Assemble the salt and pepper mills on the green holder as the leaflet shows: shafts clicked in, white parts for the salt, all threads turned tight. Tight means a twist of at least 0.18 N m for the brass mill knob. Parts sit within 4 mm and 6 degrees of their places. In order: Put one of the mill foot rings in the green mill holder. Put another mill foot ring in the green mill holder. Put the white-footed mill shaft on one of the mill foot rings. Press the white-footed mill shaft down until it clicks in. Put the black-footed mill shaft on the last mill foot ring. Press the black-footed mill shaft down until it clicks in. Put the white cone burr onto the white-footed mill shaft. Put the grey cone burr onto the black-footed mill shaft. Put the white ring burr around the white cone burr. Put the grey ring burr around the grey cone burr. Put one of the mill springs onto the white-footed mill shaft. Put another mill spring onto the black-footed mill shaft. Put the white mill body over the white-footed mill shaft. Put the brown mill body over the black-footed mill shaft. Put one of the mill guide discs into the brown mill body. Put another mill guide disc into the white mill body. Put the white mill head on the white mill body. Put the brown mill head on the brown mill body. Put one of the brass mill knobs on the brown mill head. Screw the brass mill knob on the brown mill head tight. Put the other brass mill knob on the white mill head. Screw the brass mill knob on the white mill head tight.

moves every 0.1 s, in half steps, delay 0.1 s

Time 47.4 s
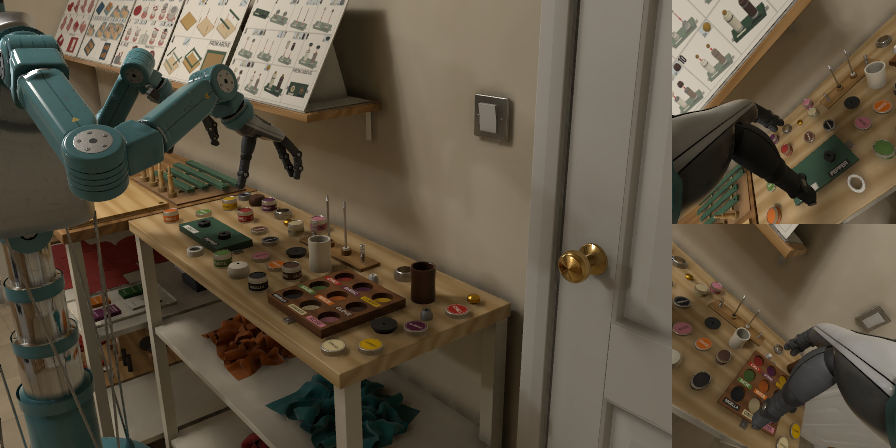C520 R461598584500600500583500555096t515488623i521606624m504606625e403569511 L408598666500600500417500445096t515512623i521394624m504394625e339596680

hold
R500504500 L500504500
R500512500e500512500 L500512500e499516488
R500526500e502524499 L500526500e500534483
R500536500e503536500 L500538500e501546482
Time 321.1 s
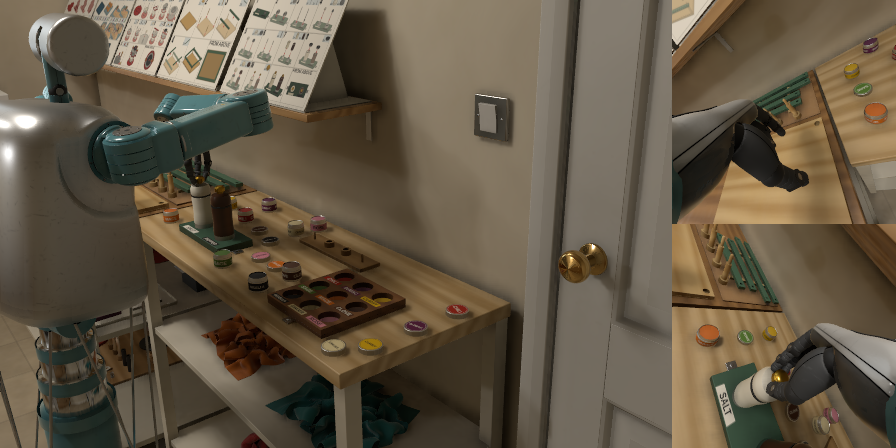C520 R402628698500600500540500592017t515526624i524554626m507561626e448573628 L330624739508600495445500416043t515493625i515414625m506456574e255611693

R502500499500534500500t502523493i498488495m499485494
R500500497500530500500t501522493
R502500496499526498500i497492497m499483493
R503500498499520498500t500521493m499482492
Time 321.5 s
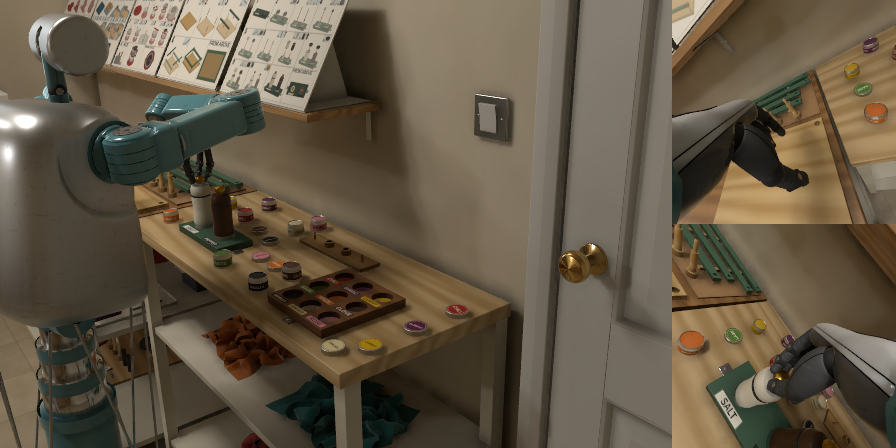C520 R402628698500600500560500580011t516530624i524549624m507562626e444574631 L330624739508600495445500416043t515493625i515414625m506456574e255611693

R502500496500512500500
R502502496500506500500
hold
hold
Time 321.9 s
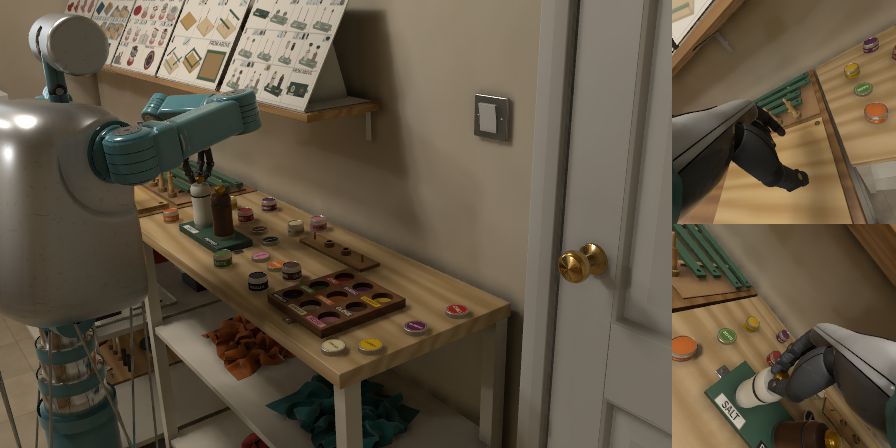C520 R402628699500600500567500574011t515530624i523550624m509561626e442574633 L330624739508600495445500416043t515493625i515414625m506456574e255611693

R504500495t501516495i499495498m497486494
Rt500505499i500498500m499495499
Rt500499500i500501500m501500500
R502500496t500499500m501501500
Rt500498500i499501499m500501499
R503500498t500498500i499502499m500501499
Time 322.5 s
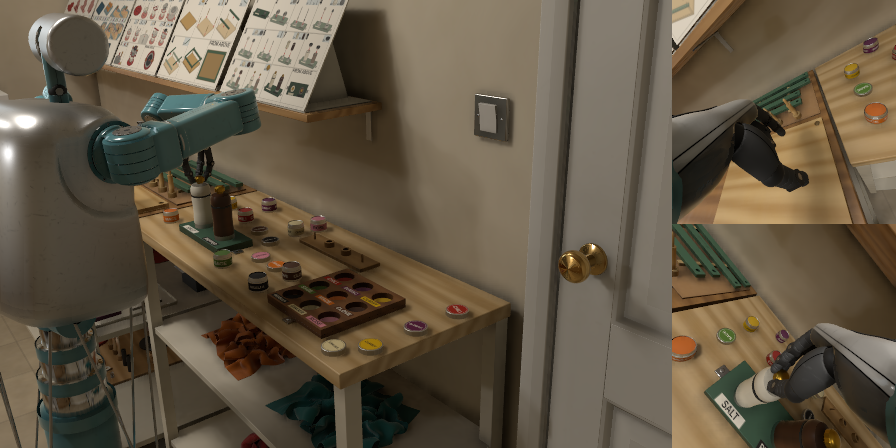C520 R402628698500600500567500574014t516528624i523552625m510564627e442574633 L330624739509600495445500416043t515493625i515414625m506456574e255611693

R503496498t500495500i500507500m499505499
R503494498500496500500t500491500i501519500m499509498
R504494499500478500500t500494500i501522500m497508499
R502498499500456500500t500498500i500515500m498503500e532494476
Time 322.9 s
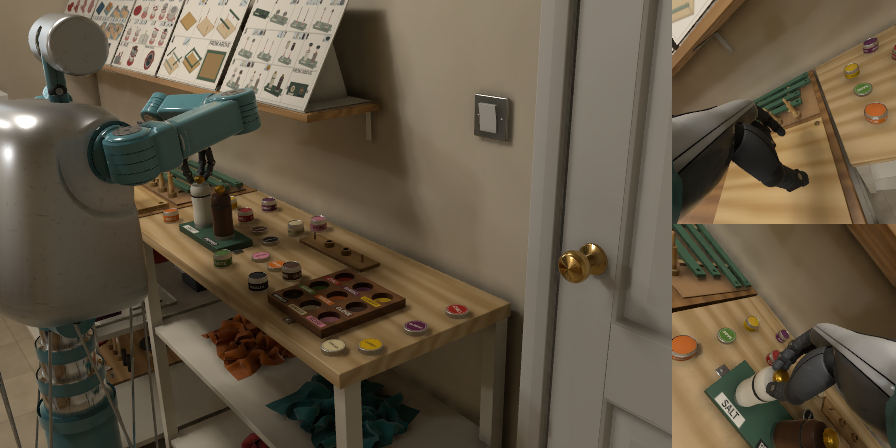C520 R402627698500600500567500575026t515523624i523560625m509569626e442574633 L330624739509600495445500416043t515493625i515414625m506456574e255611693

R500500500500446500500t500501500i500503500
R500500500500446500500i500497501
R500500500500466500500
hold
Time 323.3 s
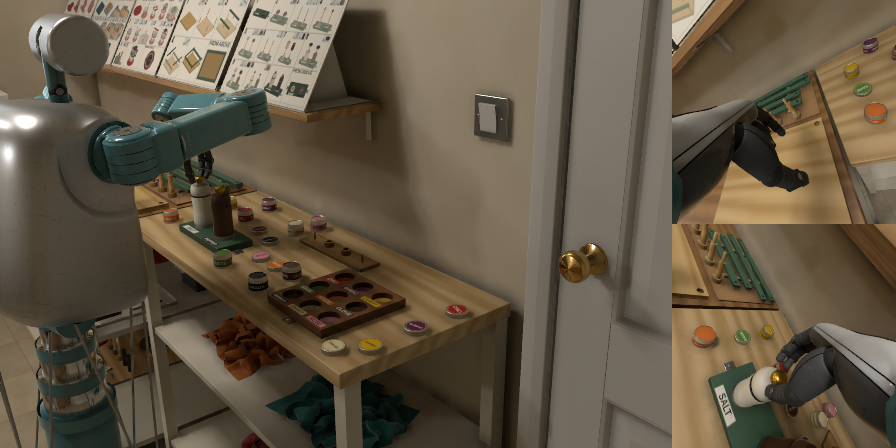C520 R402627698501600500537500593036t515521624i524573625m507572626e449573627 L330623739509600495445500416043t515493625i515414625m506456574e255611693

hold
R500502500498500501500t500502500i500497500m500497500
R500504500t500504500i500494500m500494500
Ri500494500
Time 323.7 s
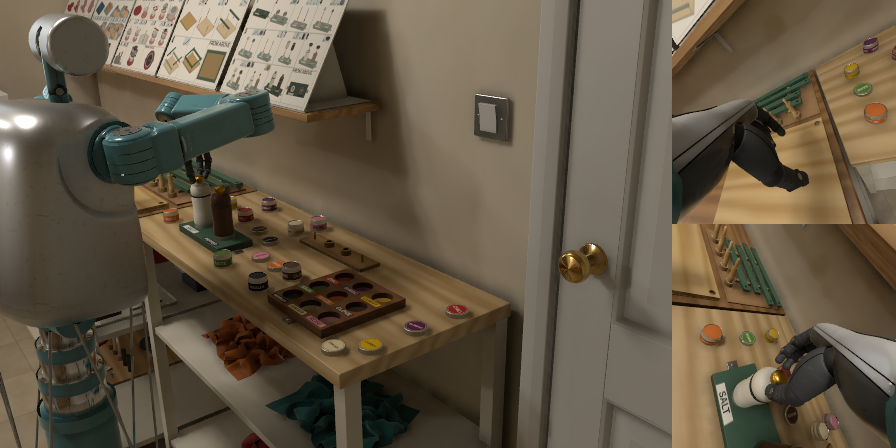C520 R402627698500600500532500595034t516522624i524571626m507571626e450574627 L330623739509600495445500416043t515493625i515414625m506456574e255611693

Rt500504500i500494500m500494500
Rt499504500i500494500m500494500
Ri500494500m500494500
Rt500499500i500494500m500494500
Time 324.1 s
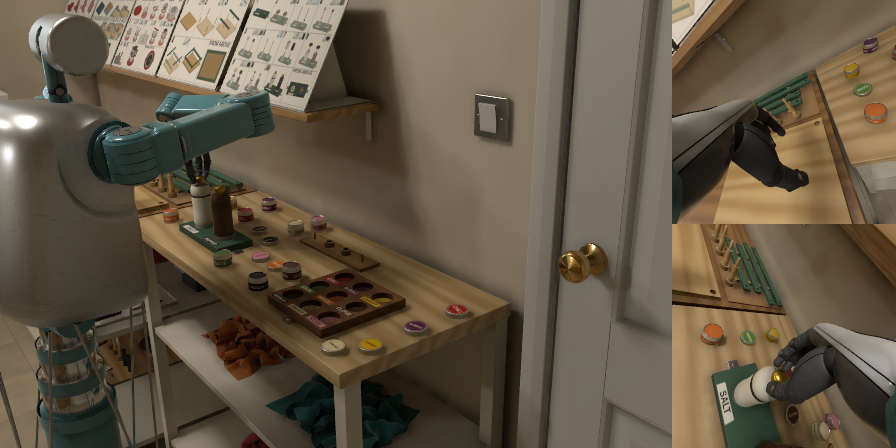C520 R402627698500600499532501595022t515526624i524563626m507564626e450574627 L330623739508600495445500416043t515493625i515414625m506456574e255611693

Ri500494500m500499499
R500502500i500494500
R500504500500502500500i500493500
R500504500500514500500t500506499i499497499m499496499
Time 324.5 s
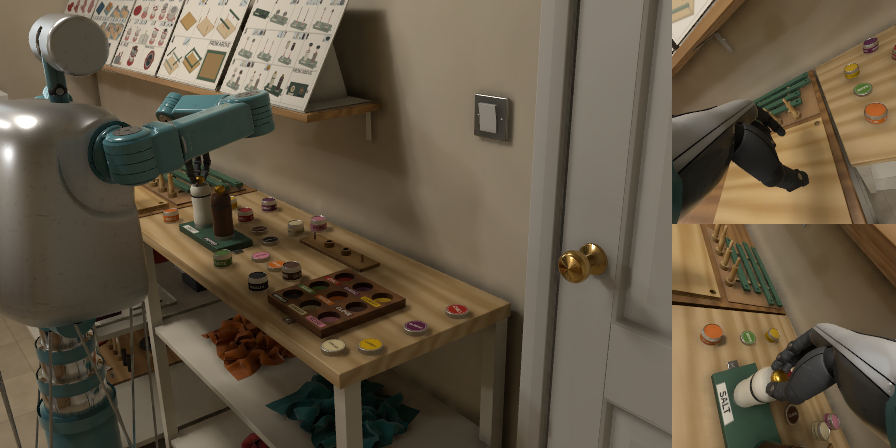C520 R402628698500600499532501595019t516525624i524556626m507562626e450574627 L330624739508600495445500416043t515493625i515414625m506456574e255611693

R500502500500526500500t501514497i498494497m499492498
R500502500500532500500t501518495i498493495m499490496
R502500499500534500500t502519495i498492495m499490496e479492516
R502500499500532500500t502516496i498494497
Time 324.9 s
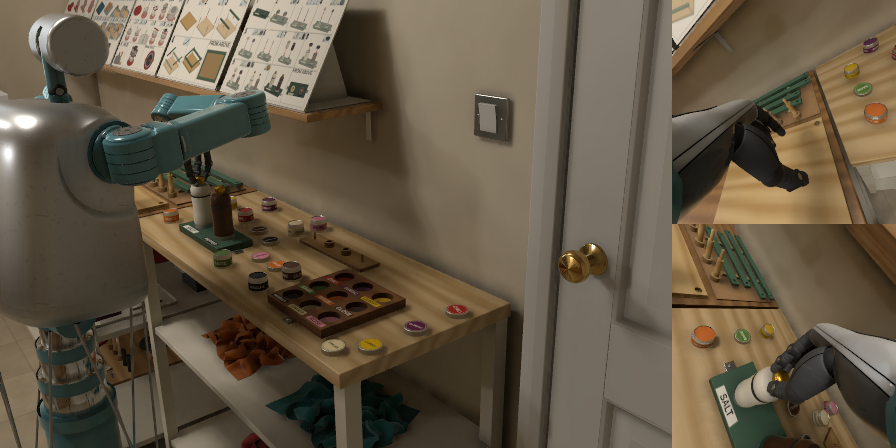C520 R402628698500600499546501589014t515527624i524553626m506561625e447574629 L330624739508600495445500416043t515493625i515414625m506456574e255611693

R502500499502528499500t502515496i498495498m500490496
R500500497500524500500t502517495i498493497m500489495
R500500497500520500500t502519494i498492496m500488495
Rt502521493i498490496m499486494
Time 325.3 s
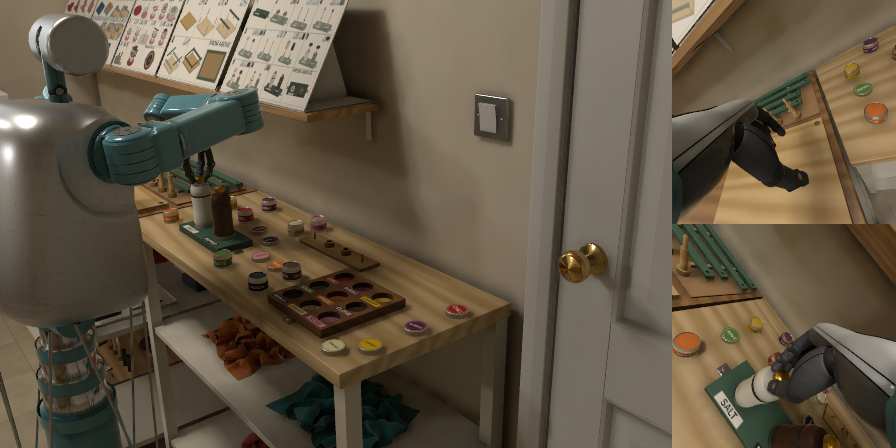C520 R402628698500600500564500577014t515528624i523553625m506562626e443574632 L330624739508600495445500416043t515493625i515414625m506456574e255611693

hold
Ri498491496
hold
hold
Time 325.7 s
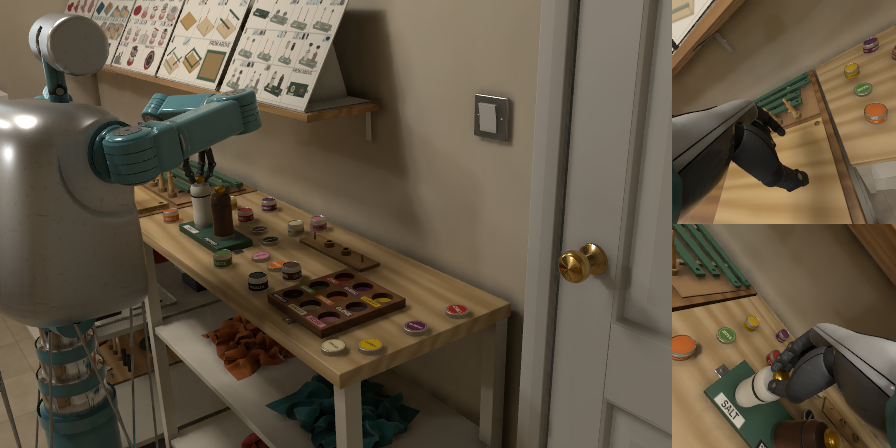C520 R402628698500600500567500574013t515529624i524553625m506562626e442574633 L330624739508600495445500416043t515493625i515414625m506456574e255611693

R499498498t501510497i499496498m500493497
Rt500499500i500500501m500499500
Ri500501500m500501500
Rt500499500i500501500m500501500
Rt500498500i500502499m500502499
R502498499t500497500i500502500m500502500
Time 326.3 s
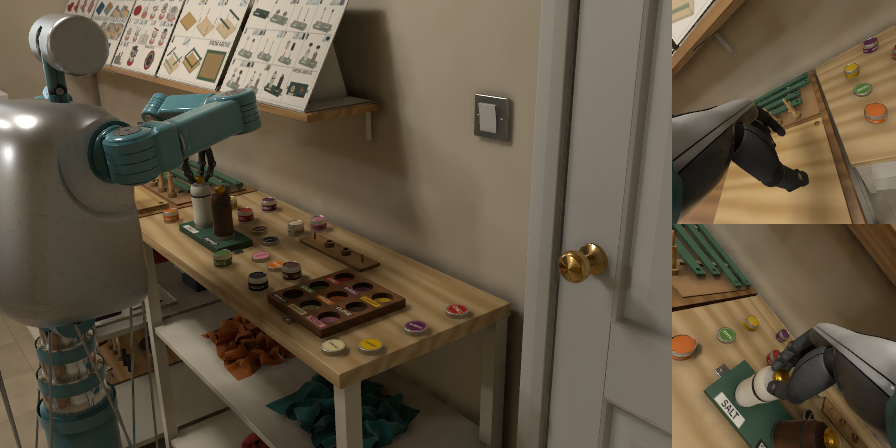C520 R402628698500600500567500574018t515527624i524556625m506564626e442574633 L330624739508600495445500416043t515493625i515414625m506456574e255611693

R500496500t500492500i500513499m500508499
R500494500500498500500t500494500i500518499
R500496500500478500500t500498501i499514500m500505500
R500498500500456500500i500505500m500501500
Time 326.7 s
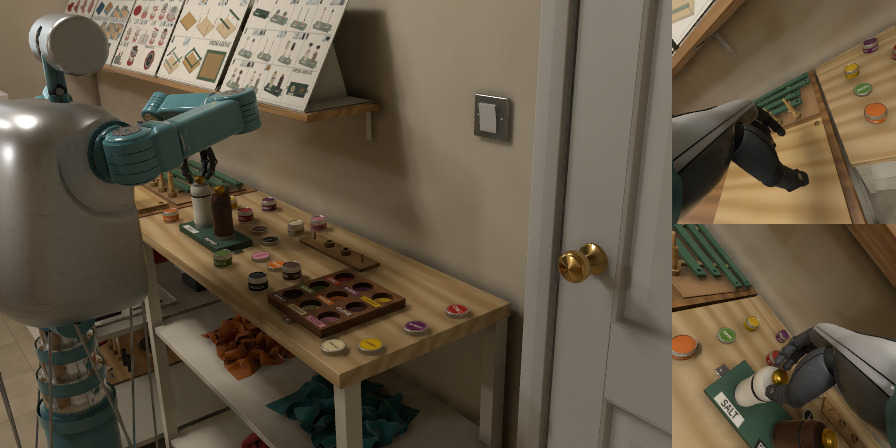C520 R402627698500600500565500576035t515521624i524570624m506572625e442573633 L330624739508600495445500416043t515493625i515414625m506456574e255611693

R500500500500446500500i500500501
R500500500500448500500e535498471
R500500500500466500500i500499500
Ri500499500
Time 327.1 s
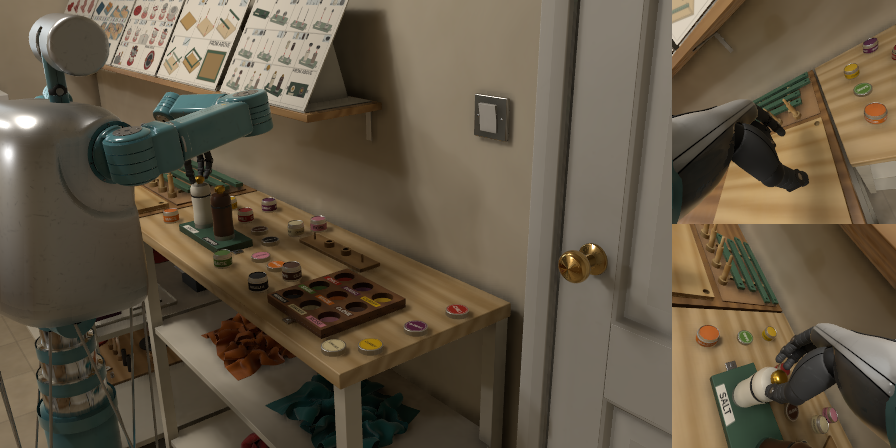C520 R402627698500600500534500594035t515522625i524572625m506572625e449573628 L330624739509600495445500416043t515493625i515414625m506456574e255611693

hold
hold
R501502502t500507499i500495500m500495500
R503504500
R500504500t500506500i500495500m500495500
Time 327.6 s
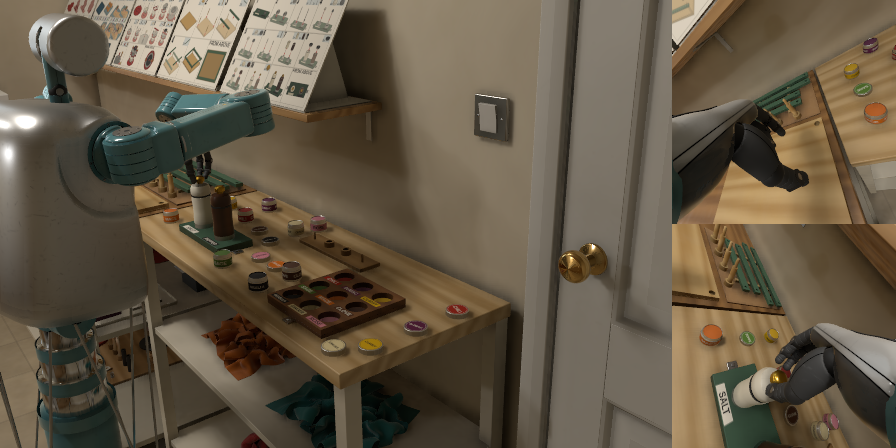C520 R402627698500600500532500595030t515525625i524569625m506569625e450573627 L330623739508600495445500416043t515493625i515414625m506456574e255611693

Rt500499500i500495500m500495500
Rt500499500i500495500m500495500
Ri500495500m500495500
Ri500495500m500495500
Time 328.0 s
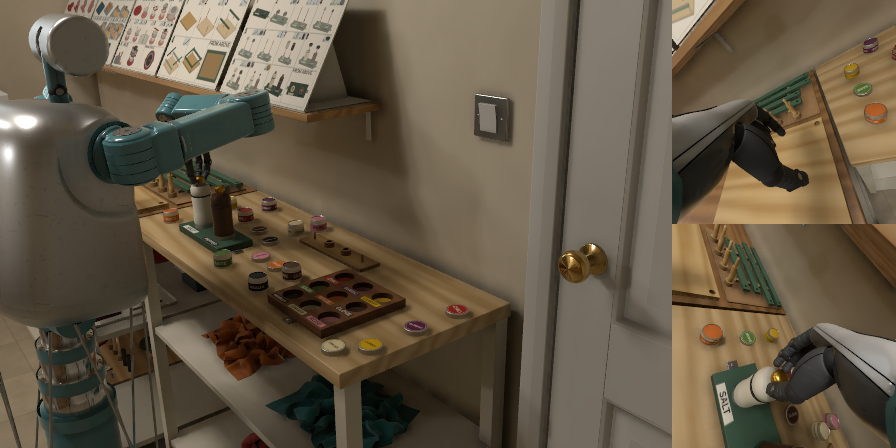C520 R402627698500600500532500595023t515524625i524563625m506563625e450574627 L330623739508600495445500416043t515493625i515414625m506456574e255611693

Ri500495500m500495500
R500502500i500495500m500501500
R500504500500502500500i500495500
R502504499500514500500i500494500
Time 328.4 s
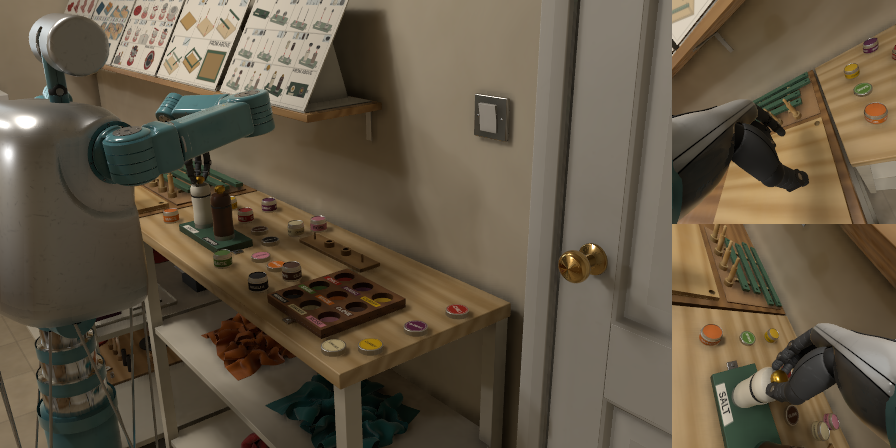C520 R402628698500600500532500595020t515524625i524557626m506562626e450574627 L330623739508600495445500416043t515493625i515414625m506456574e255611693

R500502500500526500500
R500500500500532500500t501510498i499497498m500496498
R500500500500532500500t502518496i498494497m500492497
R499500498500530500500i498494497m500492497
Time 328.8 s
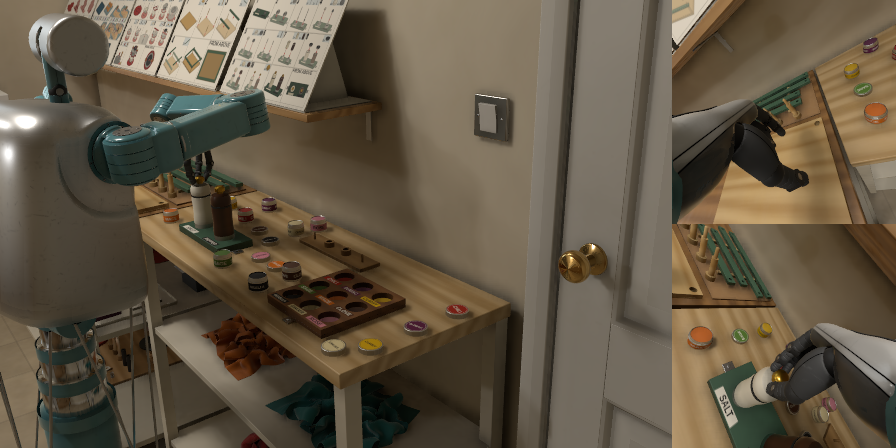C520 R402628698500600500549500587017t515526624i524554626m506562625e447574629 L330624739508600495445500416043t515493625i515414625m506456574e255611693

R502500499500528500500t501516496i498493497m500491497
R502500499500524500500t501514496
R502500499500520500500m499490496
Rt503517495i498493497m499489495
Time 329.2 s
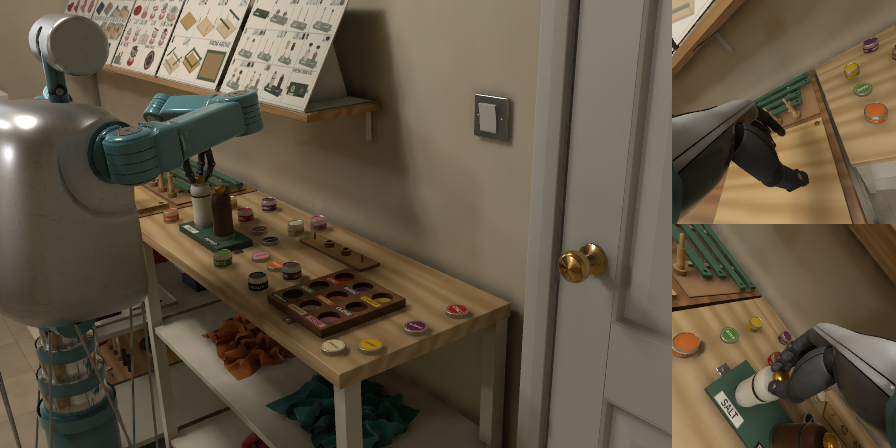C520 R402628698500600500565500576014t514529624i524553625m507563626e443574632 L330624739508600495445500416043t515493625i515414625m506456574e255611693

R502500499500504500500t504519494i498492497m499487495
Rt504521493i498491496m499486494
hold
hold
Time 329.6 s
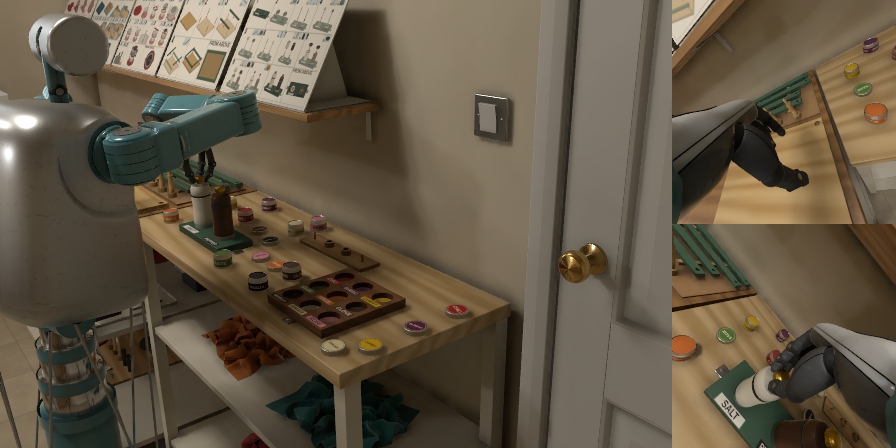C520 R402628698500600500568500574013t515529624i524553625m506562625e442574633 L330624739508600495445500416043t515493625i515414625m506456574e255611693

R502498499t501510497i498496498m500493497
Rt499500500i500501500m501500500
Rt500499500i500501500m500501500
Rt500499500i500501500m500501500
Rt500499500i500502500m500502500
R500498500t500498500i500502500m500503500
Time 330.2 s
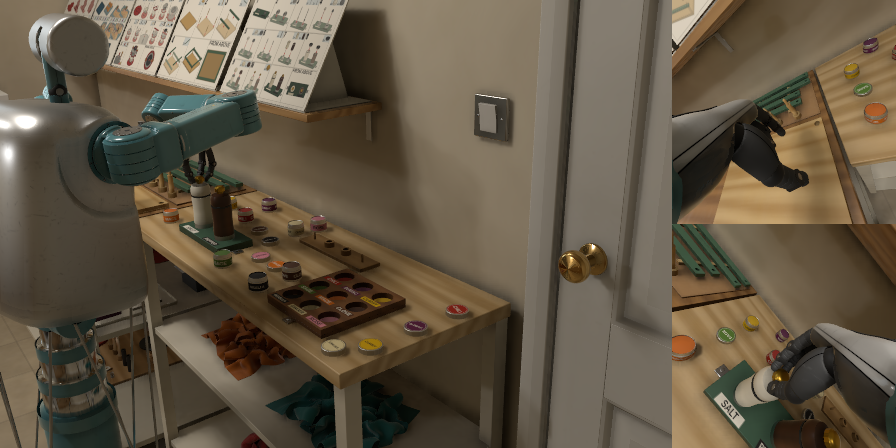C520 R402628698500600500567500574018t515527624i525555625m506564626e442574633 L330623739508600495445500416043t515493625i515414625m506456574e255611693

R500496500t500492500i501514500m500508500
R500494500500496500500i499519500m500506500
R499496498500478500500t500496500i499513500e514490489
R499498498500456500500t501501500i499505500
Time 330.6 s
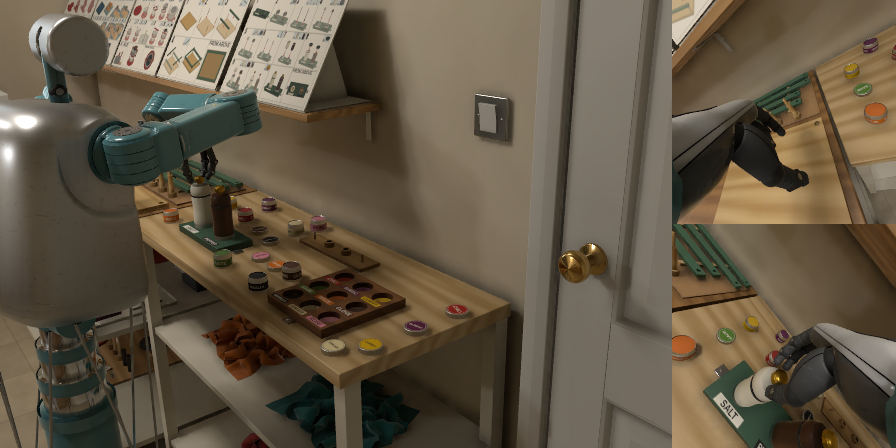C520 R402627698500600500565500576036t515520624i525570625m506571626e442574633 L330624739508600495445500416043t515493625i515414625m506456574e255611693

R500500500500446500500i500499500
R500500500500448500500
R500500500500466500500t500501500
hold
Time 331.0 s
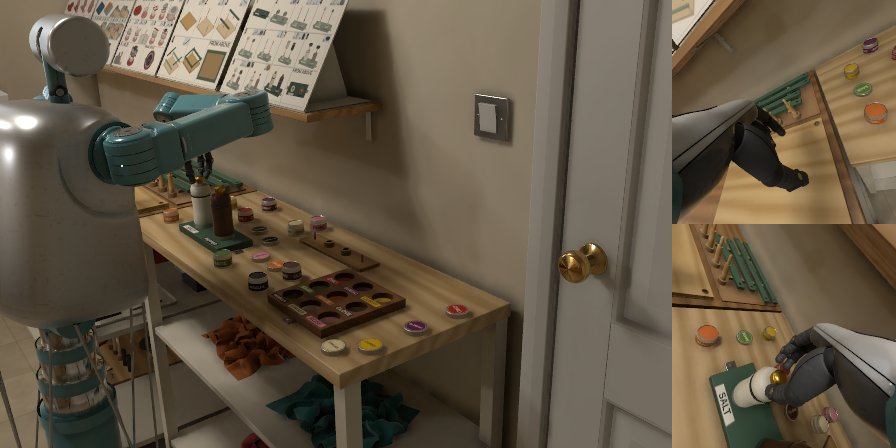C520 R402627698500600500535500594035t515522624i524571625m506572626e449574627 L330623739509600495445500416043t515493625i515414625m506456574e255611693

hold
hold
R500502500t500504500i500496500m500494499
R498504501
R498504501t500504500i500496500m500494500
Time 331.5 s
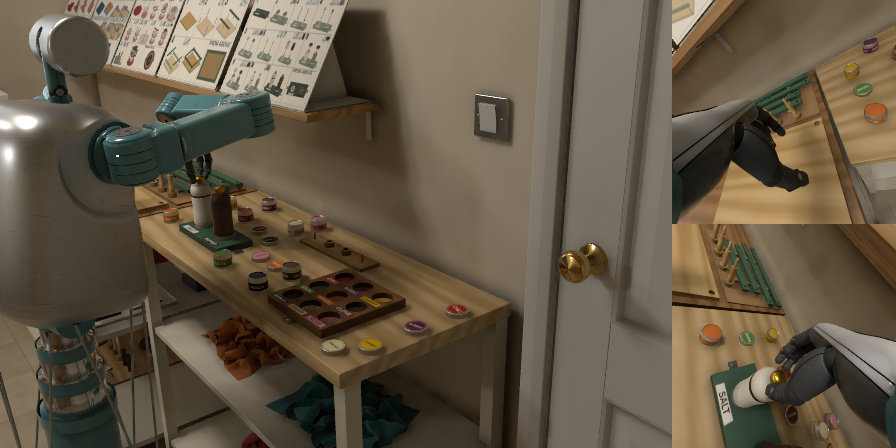C520 R402627698500600500532500595030t515524624i524569625m506569625e450574627 L330623739508600495445500416043t515493625i515414625m506456574e255611693

Rt500504500i500496500m500495500
Rt500499500i500496500m500496500
Ri500496500m500495500
Ri500496500m500495500
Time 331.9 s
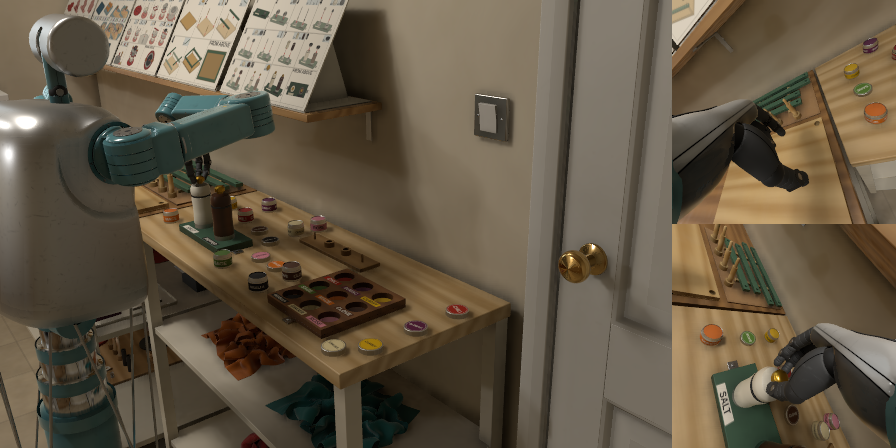C520 R402627698500600500532500595023t515524624i524564625m506562625e450574627 L330623739508600495445500416043t515493625i515414625m506456574e255611693

Ri500496500m501500500
R500502500i500496500m500501500
R499504498500502500500i500495500
R500504500500512500500i500495500
R500502500500526500500i500495500
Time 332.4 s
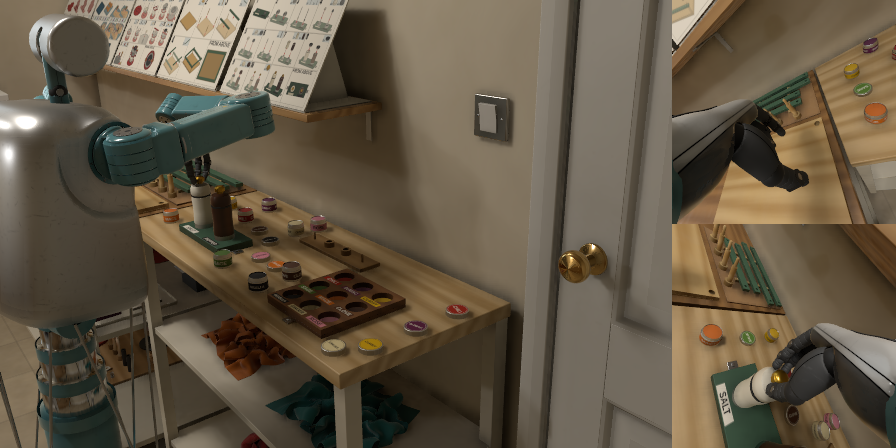C520 R402628698500600500533500594021t515524624i524559625m506562626e450575627 L330623739508600495445500416043t515493625i515414625m506456574e255611693

R500500500500532500500i500495500e478490517
R500500500500534500500t500505499i499499499m500497499
R500500500500530500500t501511498i498497498m500495498
R499500498500528500500t501512498i498497498m500494498
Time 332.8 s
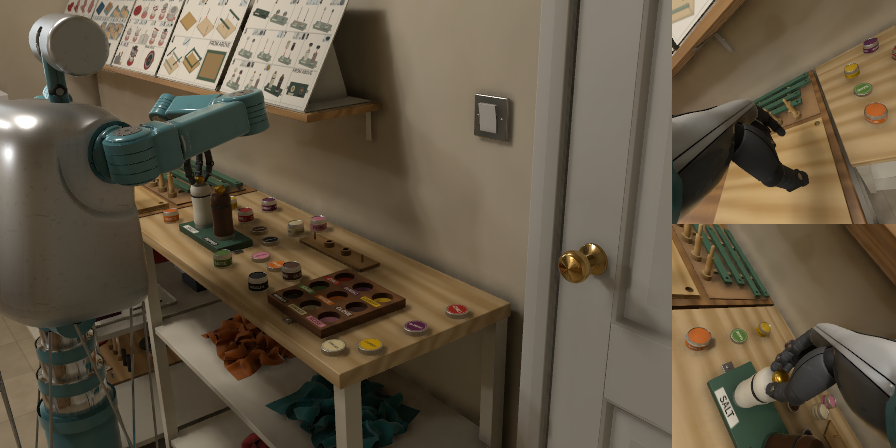C520 R402628698500600500552500586019t515525624i524554626m506563626e446574630 L330623739508600495445500416043t515493625i515414625m506456574e255611693

R500498497500524500500t501512497i499495498m500492497
R500498497500520500500t501512497i499494498m499491496
Rt501514496i499493497m499489495
R500500497499504498500t501516495i498492497m499487494
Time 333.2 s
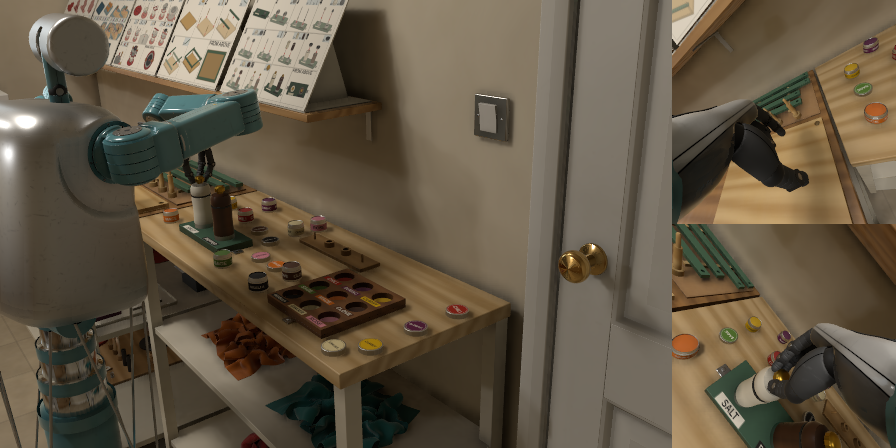C520 R402628698500600500566500575014t515529624i524554625m507563626e442574633 L330624739508600495445500416043t515493625i515414625m506456574e255611693

Rt502518494
R500498497t502519494i498492497m499486494
Rt502520494i498490497m499484494
Rt501510497i499495498m499492497
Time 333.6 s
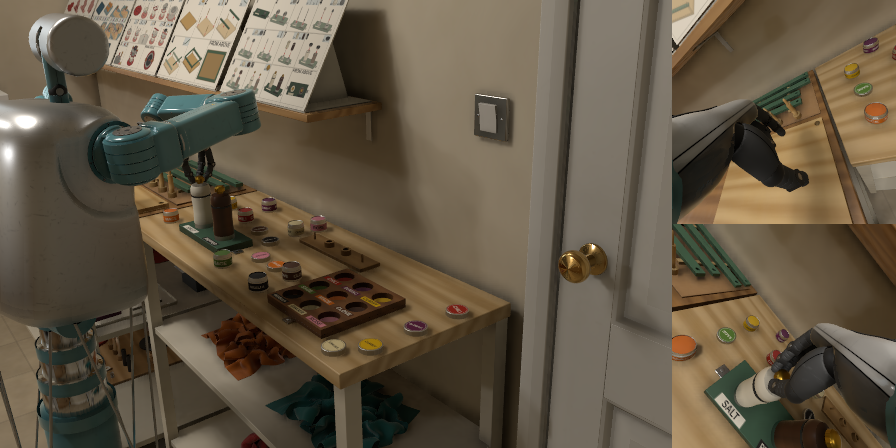C520 R402628698500600500568500574013t515530623i523553625m507563626e441574633 L330624739508600495445500416043t515493625i515414625m506456574e255611693

Rt500499500i500501500m499500500
R502498499i500502500m500501500
Rt500498500i500502500m500501500
Ri499502499m500502499
Rt500498499i499502499m500502499
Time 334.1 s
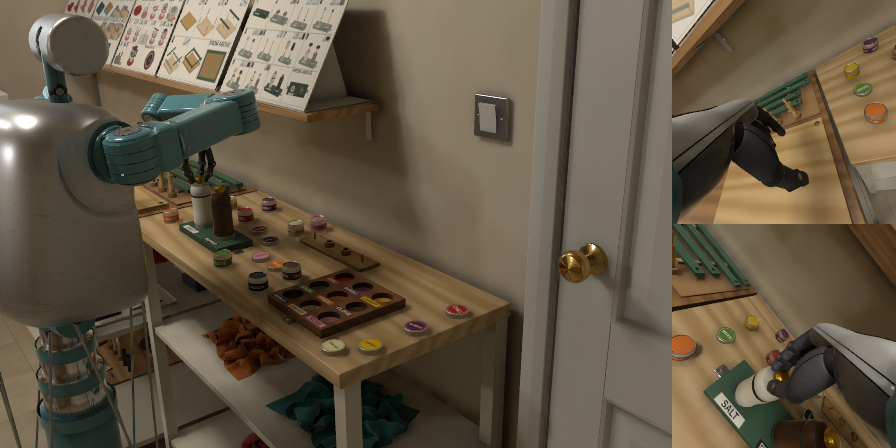C520 R402628698500600500568500574017t516528624i524555625m507565626e441574633 L330624739508600495445500416043t515493625i515414625m506456574e255611693

R502498499t499491500i501513500m500507499
R500494500i501518500
R499494498500488500500t500495501i500514501m499504500
R499498498500466500500t500500501i500505501
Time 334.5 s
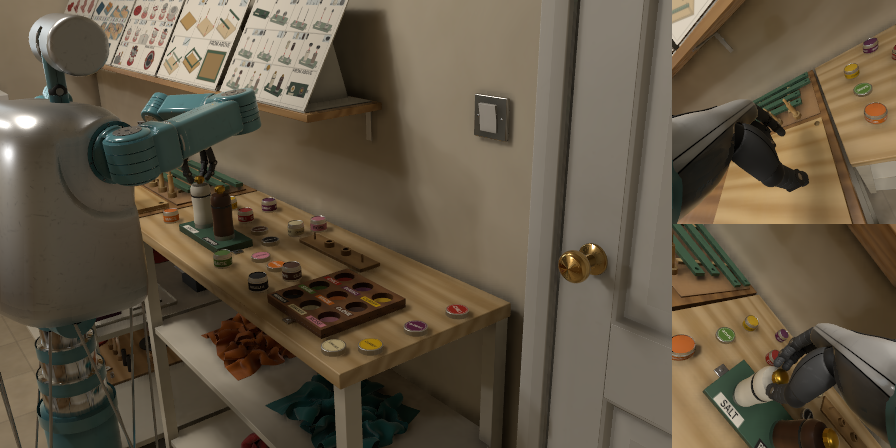C520 R402627698500600500567500574033t515521624i524567625m507571625e441574633 L330623739508600495445500416043t515493625i515414625m506456574e255611693

R500500500500450500500t500503501
R501500502501444502500i500498500e540498467
R500500500501456502500
R500500500500478500500
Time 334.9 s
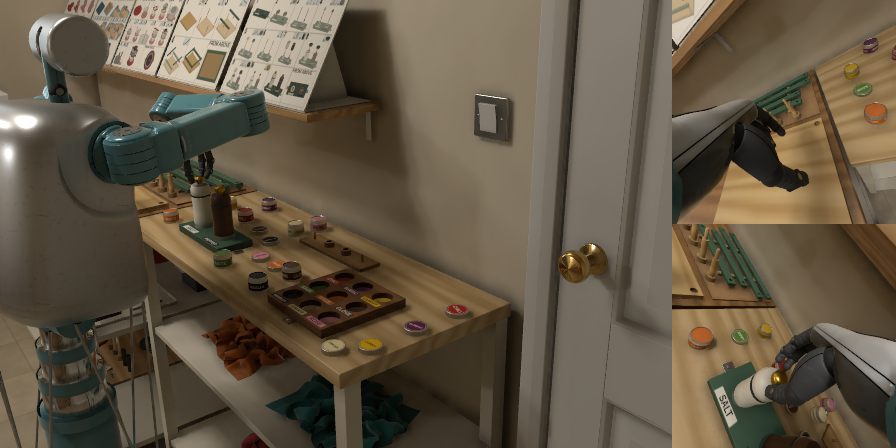C520 R402627698500600500541500591035t515522625i524572626m506572625e448574628 L330623739509600495445500416043t515493625i515414625m506456574e255611693

R500500500
hold
hold
R500502500t500504500i500497500m500497500
R500504500t500506500i500495500m500495500
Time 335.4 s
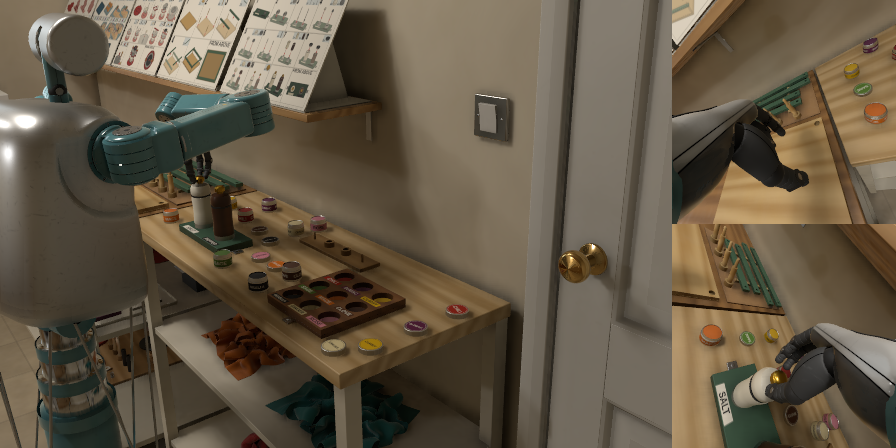C520 R402627698500600500532500595034t515522625i524571625m506572625e450573627 L330624739508600495445500416043t515493625i515414625m506456574e255611693

Rt500506500i500495500m500495500
Rt500501500i500495500m500495500
Rt500500499i500495500m500495500
Ri500495500m500495500
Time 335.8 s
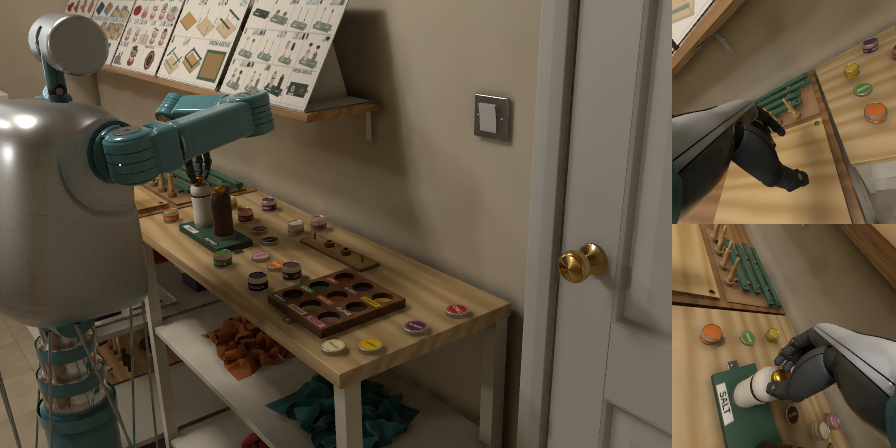C520 R402627698500600500532500595025t515526625i524566625m506566625e450574627 L330623739508600495445500416043t515493625i515414625m506456574e255611693

Ri500495500m500495500
Ri500495500m500495500
R500502500i500494500m500500499
R500504500498502501500i500494500m500500499
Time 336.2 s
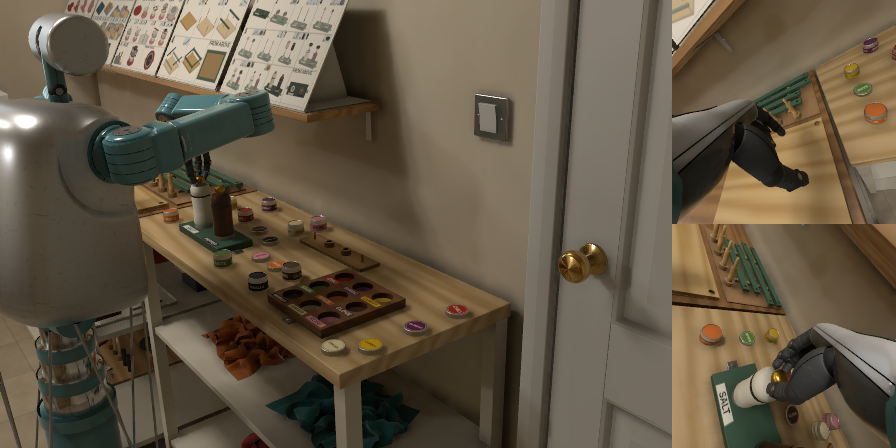C520 R402627698500600500533500595020t515525624i524559626m506561626e450574627 L330623739508600495445500416043t515493625i515414625m506456574e255610693

R502504499500512500500i500494500
R502502499500526500500i500497500
R499502498500532500500t501510498i498496498m500496498
R499502498500532500500t502519495i497493496m500491496
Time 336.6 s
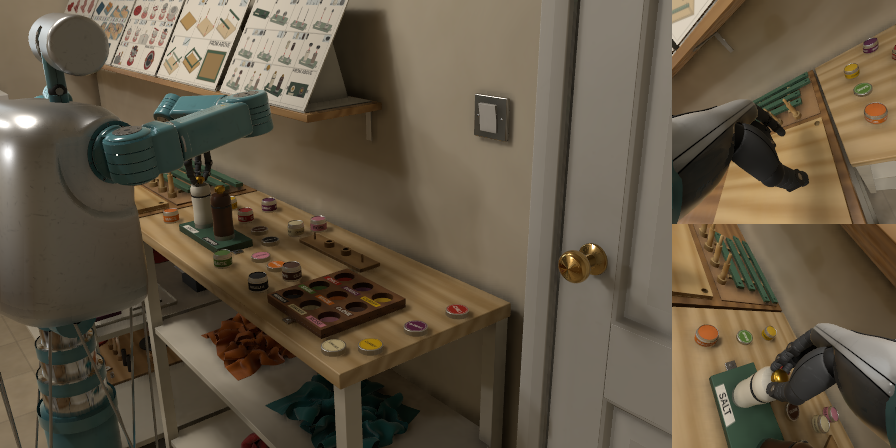C520 R402628698500600500541500591018t515525624i525555626m506562625e448574628 L330623739508600495445500416043t515493625i515414625m506456574e255610693

R500500500500530500500t503524493i497490495m499488495
R502500499500528500500
R503500498499526498500i498490496m499486494
R503500498499520498500t500519494m500485494
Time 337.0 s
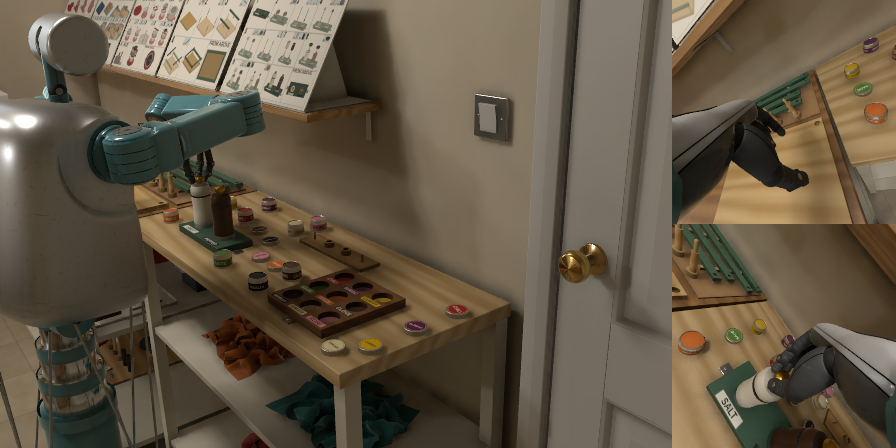C520 R402628698500600500560500580011t517531623i523552624m506562625e444574631 L330624739508600495445500416043t515493625i515414625m506456574e255610693

R503500498500512500500m500484494
Rt499520493i498492497
R502500496
hold
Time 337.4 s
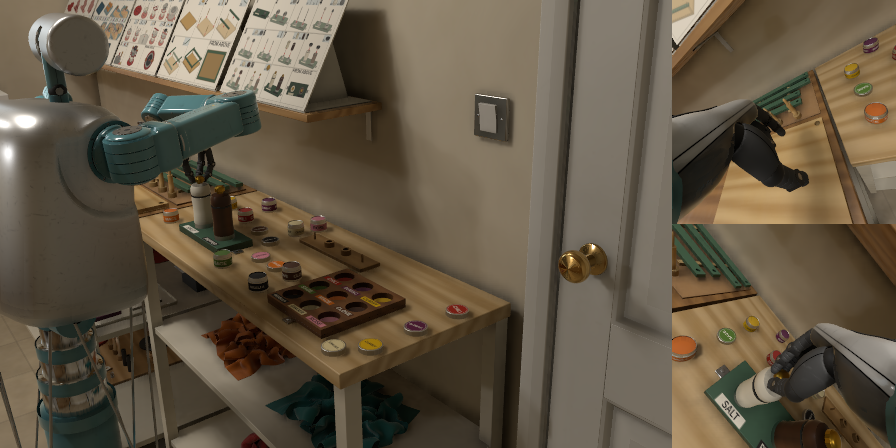C520 R402628698500600500567500574011t517531624i523551624m507562626e442575633 L330624739508600495445500416043t515493625i515414625m506456574e255610693

Rm498483492
Rt499510497i499496499m499491497
Rt501500500i500501500m501500500
R502498496t500499500m501501500
Rt500499500i500502500m500501500
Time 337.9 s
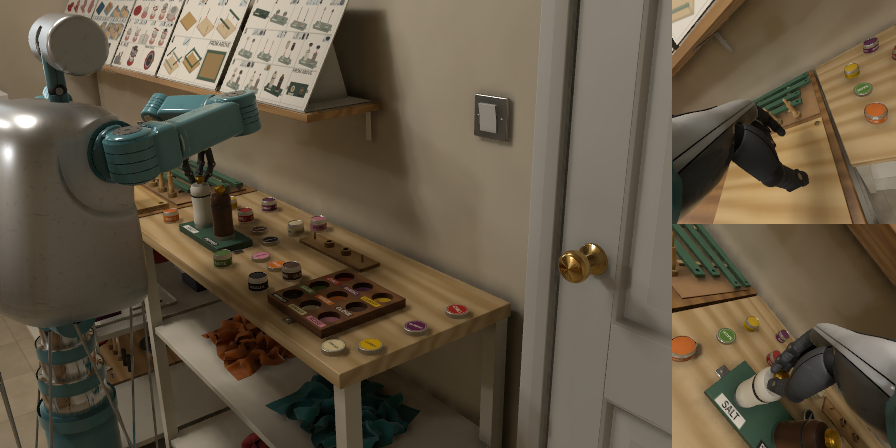C520 R402628698500600500568500574013t517530624i524552625m507564626e442575633 L330624739508600495445500416043t515493625i515414625m506456574e255610693

Rt500498500m500501500
R503500498t500497500i500502500m500502500
Rt499492500i500514500m500507499
R502496499i501520499m500509498
R503494500500488500500t499496501i500521499m500505499
